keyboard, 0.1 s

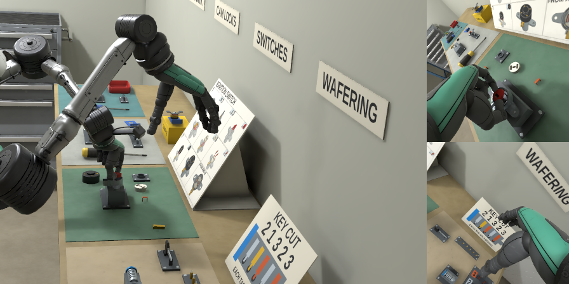R -36 402 1316, 0 100 0, 90 0 44, 96, tips 15 -12 123, 21 106 124, 4 106 125, -13 107 122, -28 104 102. L -217 699 1782, 2 100 3, -14 4 -99, 8, tips 18 -30 106, 18 -62 108, 6 -45 64, -10 -42 57, -22 -41 52. Base. Camera 762, 2 31 95, 100 -7 0

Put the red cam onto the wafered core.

L> f1 x3
